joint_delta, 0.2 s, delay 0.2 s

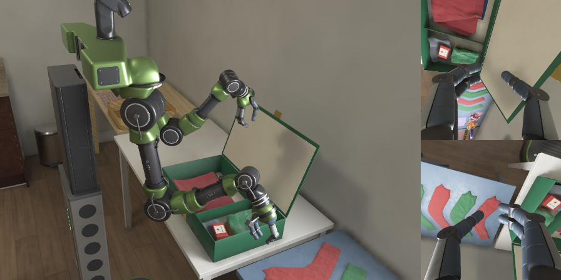R joints 38 2 122 -18 -85 -150, 409 -509 278, 10 -1 -99, -33 94 -4, 24, tips 0 -21 146, 12 20 147, -12 20 147. L joints -33 39 104 -32 -97 -152, 623 -46 493, 23 -2 -97, 95 20 22, 36, tips 0 27 145, 12 -26 147, -12 -26 147. Torso joints 768. Base. Camera -251 -1275 1185, 43 77 -47, 89 -46 5

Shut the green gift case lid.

R500500500500500500499t500500500i500500500m500500500 L551576425558539436501t500500500i500499500m500500500 B500500500
